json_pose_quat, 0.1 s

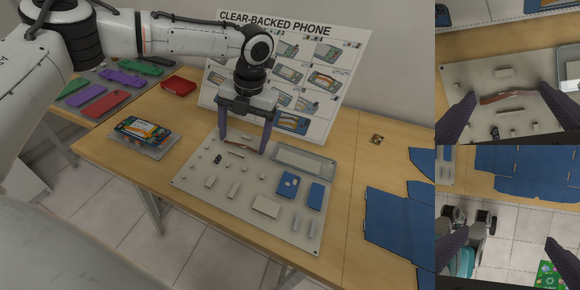R 279 -304 1199, 0 0 -100, 0 -100 0, 128. L 538 172 873, 0 0 -100, -1 -100 0, 106. Base. Head 28 46. Camera 141 38 1286, 61 33 -72, 47 -88 0
{"right": {"position": [0.279, -0.304, 1.199], "rotation": [0.000, 1.000, 0.000, 0.000], "gripper": 0.128}, "left": {"position": [0.538, 0.172, 0.873], "rotation": [0.001, 1.000, -0.003, -0.001], "gripper": 0.106}, "base": [0.000, 0.000, 0.000], "head": [0.489, 0.801]}

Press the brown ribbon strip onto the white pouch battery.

{"left": {"rotation": [-0.002, 1.000, -0.003, 0.002], "gripper": 0.094}}
